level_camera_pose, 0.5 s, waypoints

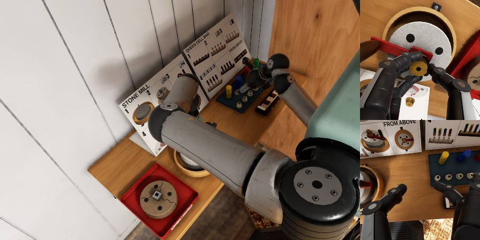R 165 815 880, -45 79 41, 67 -1 75, 48, tips 0 -34 145, 23 96 135, 0 32 147, -23 102 129. L -55 907 685, 1 100 0, -39 0 -92, 27, tips 0 21 144, 23 -5 146, 0 -24 146, -23 -1 145. Base. Camera 1038, -10 74 66, 99 13 0
R541704470455579541567499575048t500500500i500500500m500500500r500500500 L486727421501600500461500408027t500500500i500500500m500500500r500500500 B500500500

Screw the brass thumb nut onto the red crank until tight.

R541704470455579541567499575049i500504496 L486727422501600500400501494012t500486495i500505498m500511497r500506498
